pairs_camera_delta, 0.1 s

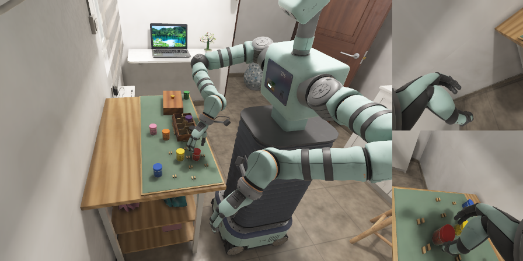R 5 71 928, -6 79 61, -74 37 -56, 50, tips 12 8 105, 20 71 105, 6 70 105. L 77 248 591, -6 79 61, 79 -33 51, 50, tips 12 -8 104, 20 -70 105, 5 -70 105. Base. Camera 695, 6 -80 -60

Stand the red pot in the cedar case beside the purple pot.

R: position x=-1 y=+3 z=+2 grip=-2 thumb thumb_x=+0 thumb_y=+3 thumb_z=+0 index index_x=+0 index_y=-2 index_z=+0 middle middle_x=+0 middle_y=-2 middle_z=+0 | L: position x=+0 y=+0 z=+0 grip=+1 thumb thumb_x=+0 thumb_y=+0 thumb_z=+0 index index_x=+0 index_y=+0 index_z=+0 middle middle_x=+0 middle_y=-1 middle_z=+0 | base forward=+0 left=+0 turn_left=+0.0
